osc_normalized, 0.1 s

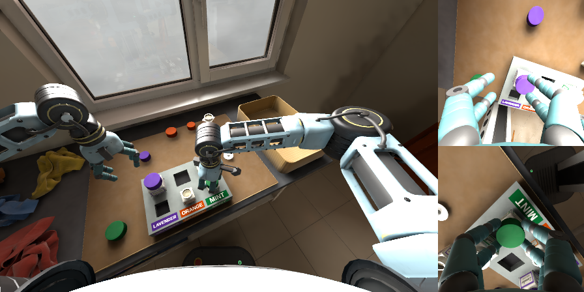R 361 26 97, 0 1 -100, -96 29 0, 30, tips 21 -23 130, 19 24 131, -19 22 131, -19 -22 130. L 364 297 193, 0 0 -100, 68 -73 1, 51, tips 19 34 131, 19 -34 131, -19 -34 131, -19 34 131. Base. Head 0 51. Camera 129 1 583, 63 0 -78, 0 -100 0

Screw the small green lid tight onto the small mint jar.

[0.000, 0.000, 0.089, 0.000, 0.000, 0.000, 0.29, -0.008, 0.001, 0.000, 0.000, 0.000, 0.000, 0.000, 0.000, 0.000, 0.000, -0.009, 0.000, 0.000, 0.000, 0.000, 0.000, 0.000, 0.000, 0.08, 0.000, 0.000, 0.000, 0.000, 0.000, 0.000, 0.000, 0.000, 0.000, 0.000, 0.000, 0.000, 0.000, 0.000, 0.000, 0.000, 0.000]
